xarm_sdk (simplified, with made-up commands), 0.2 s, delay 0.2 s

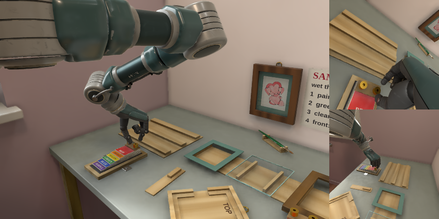R 454 -315 68, 0 1 -100, 38 -92 -1, 11, tips 15 28 124, 15 65 125, 6 44 74, -10 40 66, -21 39 60. Base. Camera -308 -279 449, 92 -17 -35, -19 -98 -4
arm.set_servo_cartesian([453.9, -314.5, 68.3, -179.4, 0.0, 22.5])
arm.set_gripper_position(101)
arm.move_thumb(15.1, 28.0, 124.0)
arm.move_index(15.2, 65.2, 125.3)
arm.move_middle(6.4, 43.6, 74.1)
arm.move_ring(-9.8, 40.5, 65.8)
arm.move_little(-21.4, 39.1, 59.5)
base.move(0.0, 0.0, 0.0)

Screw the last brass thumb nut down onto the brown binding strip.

arm.set_servo_cartesian([454.5, -314.1, 65.5, -179.4, 0.0, 22.2])
arm.set_gripper_position(110)
arm.move_thumb(15.2, 27.5, 124.1)
arm.move_index(15.0, 65.8, 125.3)
arm.move_middle(6.3, 43.5, 74.1)
arm.move_ring(-9.8, 40.5, 65.9)
arm.move_little(-21.0, 39.1, 58.8)
base.move(-0.1, 0.0, 0.0)
